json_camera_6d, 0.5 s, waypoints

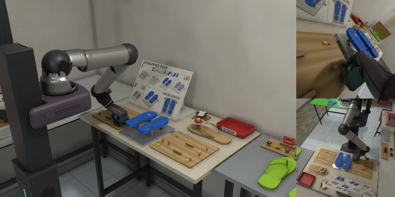R -152 149 1736, 4 92 38, 98 5 -20, 1, tips 18 34 106, 18 56 108, 7 44 66, -10 41 59, -21 41 53. Base. Camera 800, -3 -92 -38
{"arm": {"position": [-0.152, 0.149, 1.736], "rotation": [0.206, -0.379, 0.902, 0.978, 0.047, -0.203], "gripper": 0.001, "thumb": [0.018, 0.034, 0.106], "index": [0.018, 0.056, 0.108], "middle": [0.007, 0.044, 0.066], "ring": [-0.010, 0.041, 0.059], "little": [-0.021, 0.041, 0.053]}, "base": [0.000, 0.000, 0.000]}

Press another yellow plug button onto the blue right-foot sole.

{"arm": {"position": [-0.101, 0.090, 1.670], "rotation": [0.067, -0.378, 0.923, 0.997, -0.002, -0.073], "gripper": 0.000, "thumb": [0.018, 0.036, 0.105], "index": [0.019, 0.053, 0.107], "middle": [0.007, 0.044, 0.065], "ring": [-0.010, 0.041, 0.059], "little": [-0.021, 0.041, 0.053]}, "base": [0.000, 0.001, 0.000]}
